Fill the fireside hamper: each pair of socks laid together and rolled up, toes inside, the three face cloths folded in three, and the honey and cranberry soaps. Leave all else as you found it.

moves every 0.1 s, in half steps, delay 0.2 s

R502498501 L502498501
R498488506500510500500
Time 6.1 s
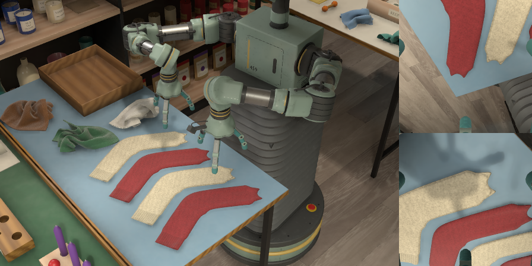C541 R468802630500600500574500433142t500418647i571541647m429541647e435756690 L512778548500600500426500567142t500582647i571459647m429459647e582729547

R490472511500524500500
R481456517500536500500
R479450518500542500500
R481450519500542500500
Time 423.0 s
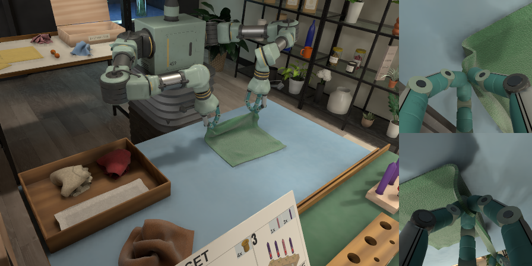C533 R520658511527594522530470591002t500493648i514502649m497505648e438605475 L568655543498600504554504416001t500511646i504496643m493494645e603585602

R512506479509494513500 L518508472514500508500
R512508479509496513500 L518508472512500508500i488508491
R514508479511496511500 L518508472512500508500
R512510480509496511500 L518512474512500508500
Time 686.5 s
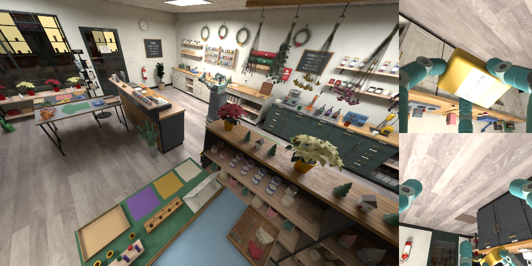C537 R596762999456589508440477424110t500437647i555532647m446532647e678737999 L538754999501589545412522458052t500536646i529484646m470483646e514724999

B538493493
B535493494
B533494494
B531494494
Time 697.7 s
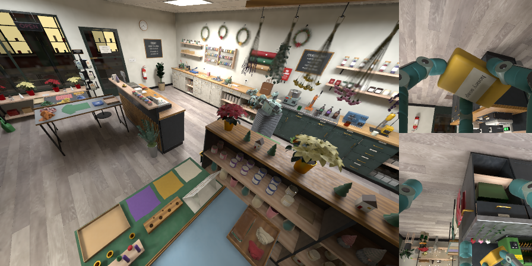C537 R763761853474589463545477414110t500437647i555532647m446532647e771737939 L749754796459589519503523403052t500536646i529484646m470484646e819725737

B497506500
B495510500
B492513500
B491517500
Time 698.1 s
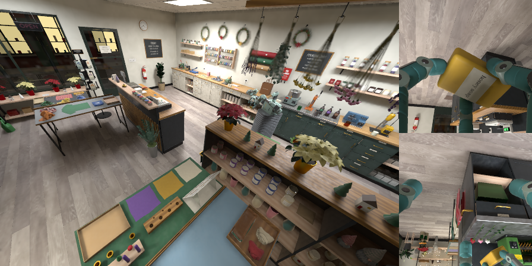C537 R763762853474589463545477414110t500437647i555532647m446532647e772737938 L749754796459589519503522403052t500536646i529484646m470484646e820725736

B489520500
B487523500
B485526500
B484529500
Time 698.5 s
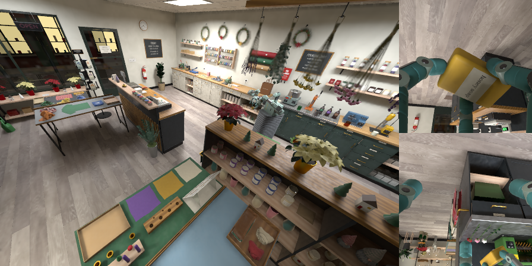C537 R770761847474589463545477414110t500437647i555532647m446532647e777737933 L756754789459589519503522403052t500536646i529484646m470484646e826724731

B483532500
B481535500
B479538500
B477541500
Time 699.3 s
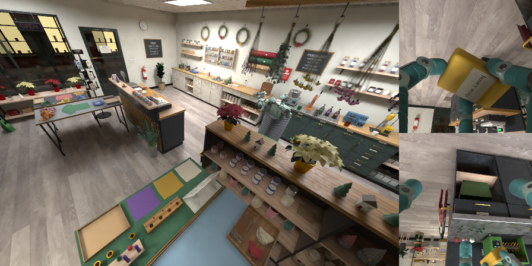C537 R793761823474589463545477414110t500437647i555532647m446532647e800737910 L779754765459589519503522403052t500536646i529484646m470484646e848724708

B470553500
B469556500
B468558500
B467560500
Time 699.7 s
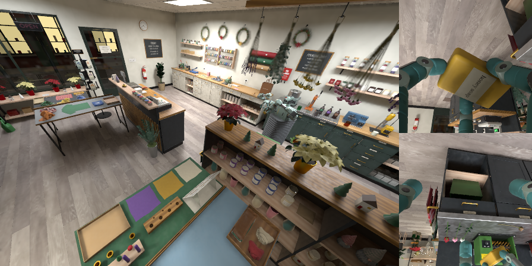C537 R810762805474589463545477414110t500437647i555532647m446532647e816737893 L796754748459589519503522403052t500536646i529484646m470484646e864724691

B466561500
B465563500
B464564500
B464566500
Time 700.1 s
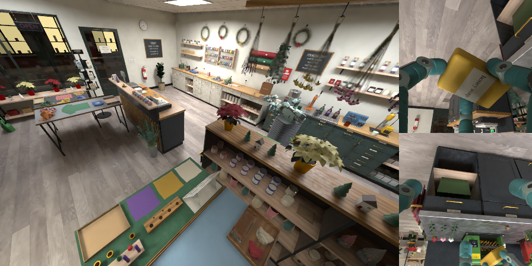C537 R829761784474589463545477414110t500437647i555532647m446532647e835737872 L815754727459589519503522403052t500536646i529484646m470484646e883724671

B463567500
B462568500
B462569500
B462570500
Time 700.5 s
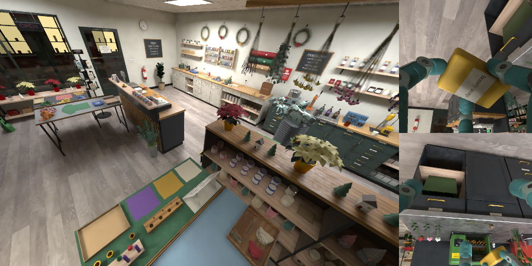C537 R851762762474589463545477414110t500437647i555532647m446532647e857737850 L837754705459589519503522403052t500536646i529484646m470484646e904724648

B461571500
B460571500
B460571500
B461571500
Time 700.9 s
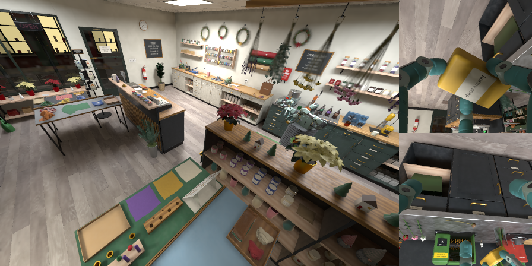C537 R873762738474589463545477414110t500437647i555532647m446532647e879737827 L859754681459589519503522403052t500536646i529484646m470484646e927724625

B461571500
B461570500
B461570500
B461570500
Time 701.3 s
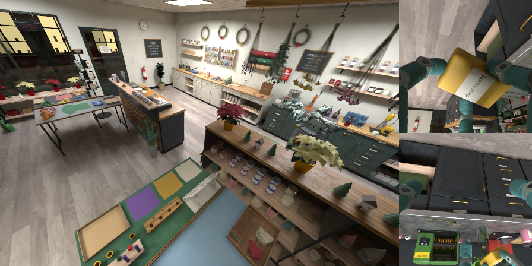C537 R896761714474589463545477414110t500437647i555532647m446532647e902737802 L883754657459589519503522403052t500536646i529484646m470484646e950724601

B462569500
B462568500
B463567500
B463566500
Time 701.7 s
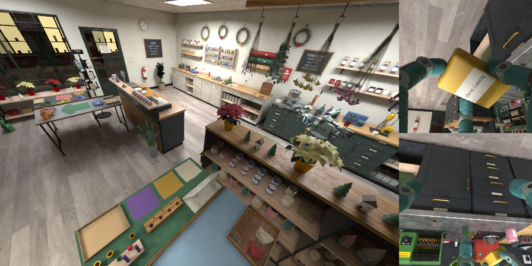C537 R919761690474589463545477414110t500437647i555532647m446532647e925737779 L905754633459589519503523403052t500536646i529484646m470484646e973725577

B465564500
B465563500
B466562500
B467560500
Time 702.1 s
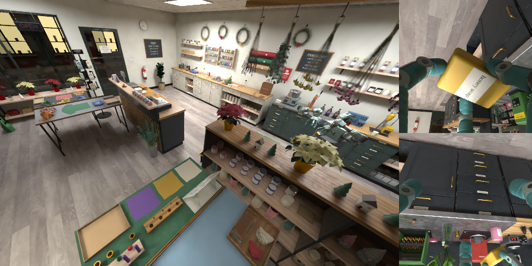C537 R940761668474589463545477414110t500437647i555532647m446532647e946737756 L927754611459589519503523403052t500536646i529484646m470484646e994725555

B468557500
B469555500
B470553500
B472551500
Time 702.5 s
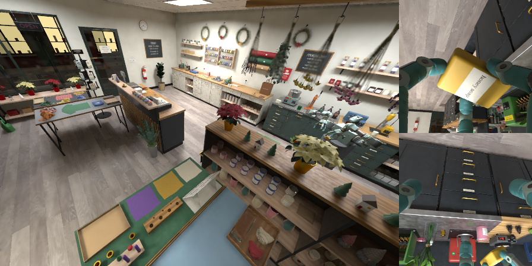C537 R960761648474589463545477414110t500437647i555532647m446532647e966737736 L946754591459589520503523403052t500536646i529484646m470484646e999725534

B473549500
B475547500
B476544500
B477541500
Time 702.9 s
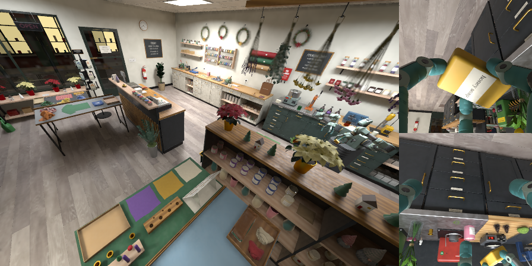C537 R976761631474589463545477414110t500437647i555532647m446532647e983737718 L962754574459589519503523403052t500536646i529484646m470484646e999725517

B479538500
B481535500
B482531500
B484528500
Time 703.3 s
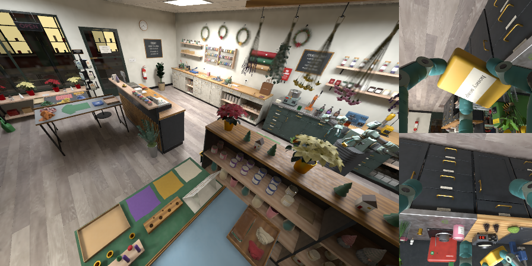C537 R989761617474589463545477414110t500437647i555532647m446532647e996737704 L975754560459589520503523403052t500536646i529484646m470484646e999725502

B486526500
B488523500
B489520500
B491516500
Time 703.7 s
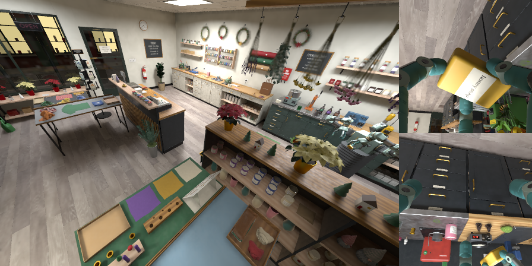C537 R998761608474589463545477414110t500437647i555532647m446532647e999737694 L984754550459589519503523403052t500536646i529484646m470484646e999725492

B493513500
B495509500
B496506500
hold
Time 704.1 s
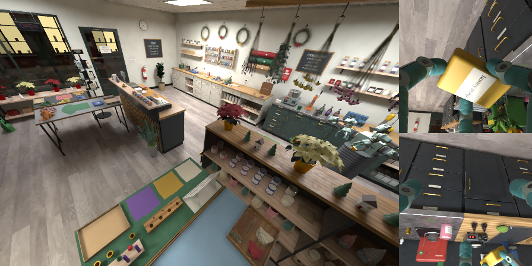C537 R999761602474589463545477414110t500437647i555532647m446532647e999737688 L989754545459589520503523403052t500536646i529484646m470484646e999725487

hold
hold
hold
hold
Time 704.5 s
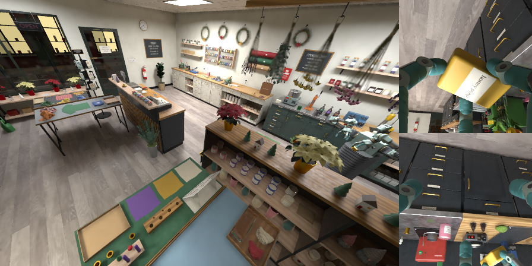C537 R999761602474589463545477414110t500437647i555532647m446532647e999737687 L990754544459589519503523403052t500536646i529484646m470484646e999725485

hold
hold
R503492499 L503492499
R502484501e498490499 L502484501e497488503
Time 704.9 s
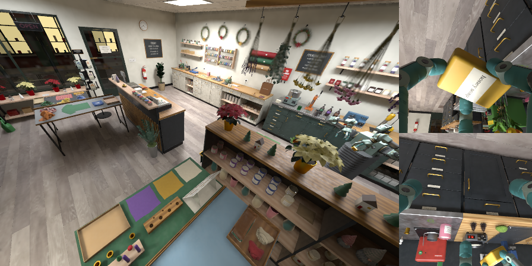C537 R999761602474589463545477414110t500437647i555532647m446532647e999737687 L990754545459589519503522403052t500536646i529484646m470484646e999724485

R502472501e498476499 L502472501e495476502
R502460501e498464499 L504458502e496462500
R504450500e498456499 L504448500e496456500
R504442500e499448497 L504440500e498448504
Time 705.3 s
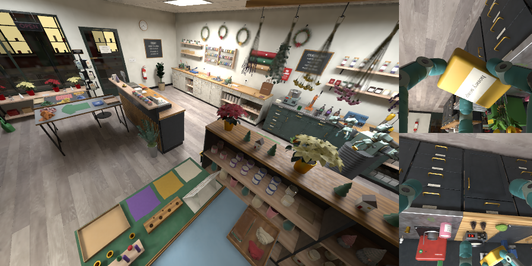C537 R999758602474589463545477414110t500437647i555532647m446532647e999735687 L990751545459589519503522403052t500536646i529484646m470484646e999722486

R503438499e500446496 L503438499e498446506
R503442499e499448497 L502442501e496448505
R502444501e499450497 L502444501e497450503
R502448501e498452499 L502448501e495452502
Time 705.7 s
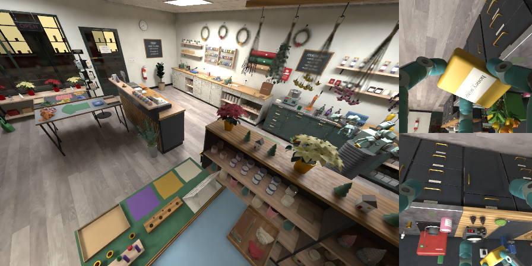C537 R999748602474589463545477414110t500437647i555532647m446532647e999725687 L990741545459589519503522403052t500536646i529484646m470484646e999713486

R502448501e498452499 L503448499e497452501
R504448500e498452499 L504448500e496452500
R504446500e498450499 L504444500i489508496m517514493e497450501
R504446500e499450497 L504444500e497450503
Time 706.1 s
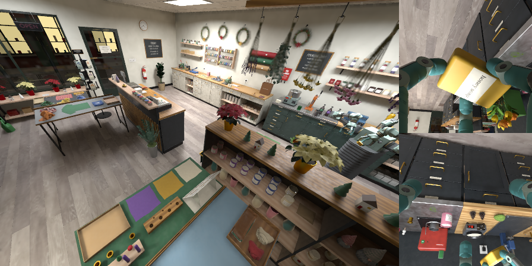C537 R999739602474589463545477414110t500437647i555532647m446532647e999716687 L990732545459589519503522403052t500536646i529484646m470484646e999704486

R503448499e499454497 L503448499e497452503
R502452501e496456498 L502452501e495456502
R502450501e496454498 L502450501e495454502
R502446501e498450499 L502446501e495450502
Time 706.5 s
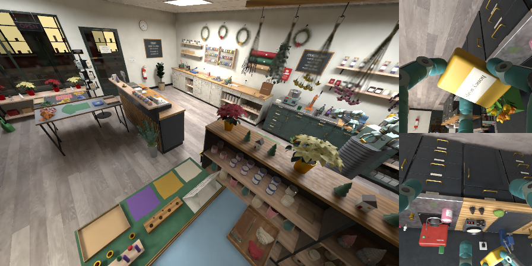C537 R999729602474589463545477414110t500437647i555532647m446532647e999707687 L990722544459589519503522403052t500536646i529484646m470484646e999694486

R503446499e498450499 L504446500e497450503
R504450500e498454499 L504448500e496454500
R504448500e497454497 L504448500e495454502
R504448500e496454498 L503446499e495452502
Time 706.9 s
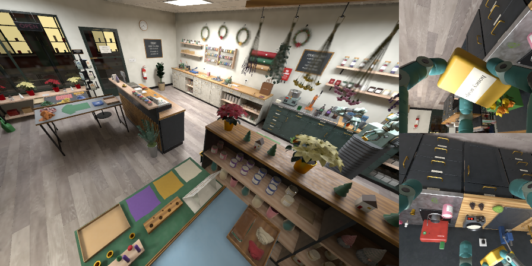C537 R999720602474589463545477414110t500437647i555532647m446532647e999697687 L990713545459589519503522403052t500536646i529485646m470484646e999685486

R503446499e499452497 L502446501e497450503
R503452499e498454499 L504450502e495454502
R502460501e497460501 L504460502e494460500
R504472502e496470500 L504470500e494470498
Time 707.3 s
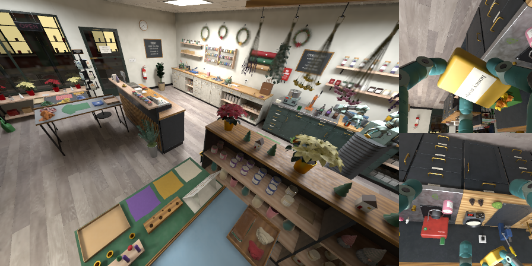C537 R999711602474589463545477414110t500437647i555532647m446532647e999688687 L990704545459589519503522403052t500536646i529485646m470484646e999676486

R504484502 Le494484498
hold
hold
hold
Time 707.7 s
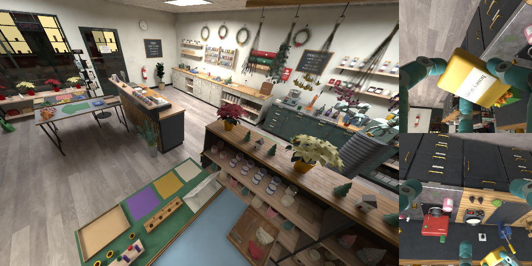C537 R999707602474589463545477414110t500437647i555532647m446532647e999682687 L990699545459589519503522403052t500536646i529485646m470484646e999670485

hold
hold
R491494516504486500500t500502500i499499500m501499500
R479496535509470499500
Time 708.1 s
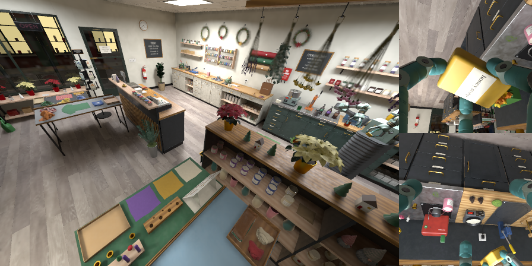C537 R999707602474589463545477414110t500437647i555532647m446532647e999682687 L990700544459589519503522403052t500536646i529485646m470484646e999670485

R468496547512460498500t500501500
R466496551512458496500
R466496551512460496500
R469496550514458497500
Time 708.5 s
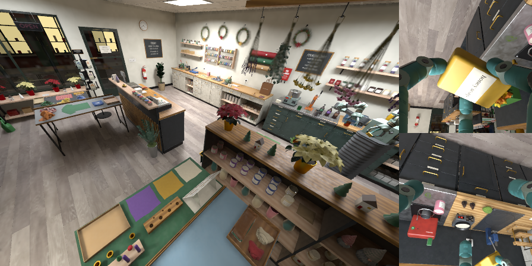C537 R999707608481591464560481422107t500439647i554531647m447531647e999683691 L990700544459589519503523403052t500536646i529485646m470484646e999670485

R470496548513458499500
R470494546513458499500
R470496548513460499500
R470496548513460499500
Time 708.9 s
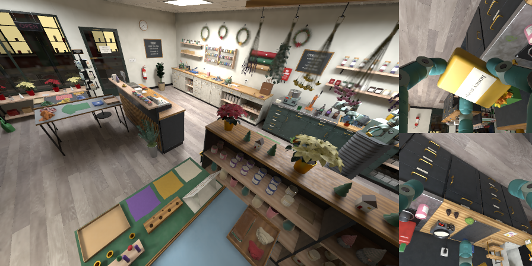C537 R994707617493594468578485439107t500439647i554531647m447531647e999683695 L990700545459589519503522403052t500536646i529485646m470484646e999670485

R468496547513458499500
R470496548513458499500
R473496556513458501500
R480498565511458505500
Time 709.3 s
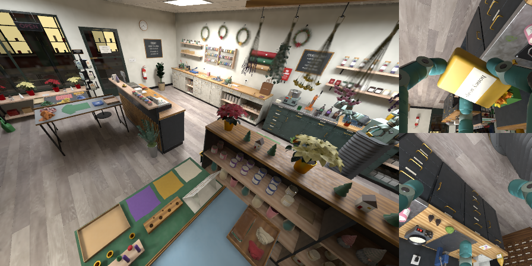C537 R988707626501597475591488459107t500439647i554531647m447531647e999680696 L990699545459589519503522403052t500536646i529485646m470484646e999670485

R482498570510458506500
R485498574511458509500
R483498573511458509500
R483498573511458509500
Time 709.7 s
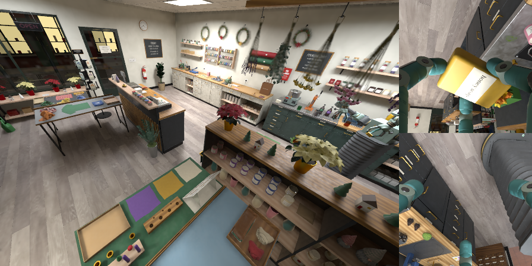C537 R983707638505598482598492483107t500439647i554531647m447531647e999677698 L990700545459589519503522403052t500536646i529485646m470484646e999670485

R482498572510458506500 L503496499
R484498571510458506500
R484498571510460506500
R484498571511460509500 Li489506496m516515493
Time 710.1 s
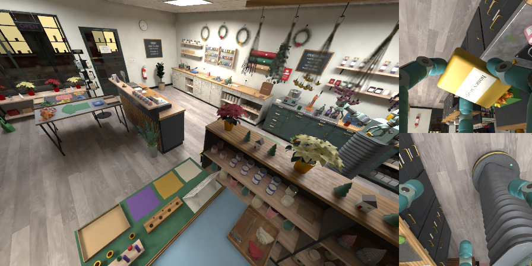C537 R980707652504599490600497509107t500439647i554531647m447531647e999674702 L990699545459589519503522403052t500536646i529485646m470484646e999670485

R483498573511458509500
R486496568510460506500
R492496546507472505500
hold
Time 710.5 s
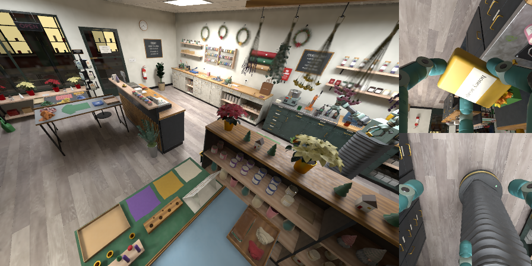C537 R976707666501600497594500534107t500439647i554531647m447531647e999672705 L990699545459589519503522403052t500536646i529484646m470484646e999670485

hold
hold
hold
hold
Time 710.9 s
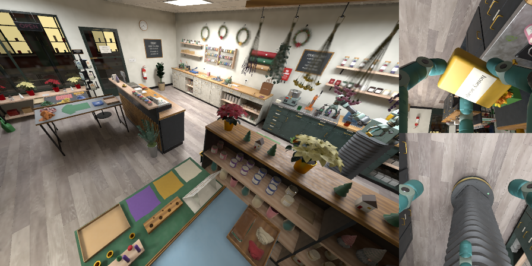C537 R975707670500600499591501542107t500439647i554531647m447531647e999671706 L990699545459589519503522403052t500536646i529484646m470484646e999670485

hold
R506496496
hold
hold
hold
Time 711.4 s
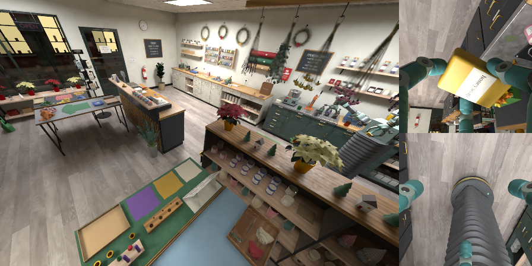C537 R975707670500600499591501542107t500439647i554531647m447531647e999671706 L990699545459589519503522403052t500536646i529484646m470484646e999670485

R508500527502486501500t500503500i497498500m503498500
R512502555502470501500t500504500i496498500
R517502576500460500500i496498500m504498500
R517500580500458500500t500503500i496498500m504498500
R517500580500458500500i496498500m504498500
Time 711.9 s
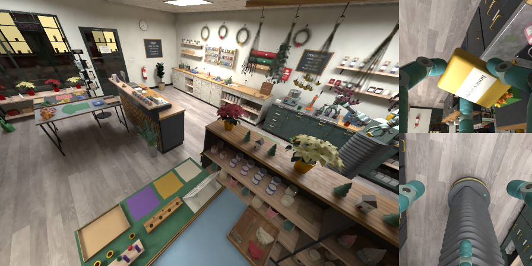C537 R975708674500600500587500549103t500441647i552530647m449530647e999672708 L990699545459589519503522403052t500536646i529484646m470484646e999670485

R516500578500458500500t500502500i496498500m504498500 Lt499485496i489508496m517514493
R517500576500458500500t500502500e521514523
R517502576502458501500t500503500m501499500e519516523
R516502578502458501500t500502500i496497500m504497500e517518522
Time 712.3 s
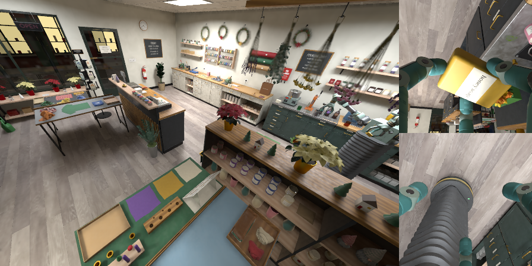C537 R978708689500600499571501570094t500444647i547528647m453528647e999673714 L990699545459589519503522403052t500536646i529484646m470484646e999670485

R516502578502458501500t500508500i488493499m512493499e518512518
R516500578500458500500t500501500i497498500m503498500e513514516
R518502578501458498500i504502500m496502500e510514513
R518502578503458499500i507504500m493504500
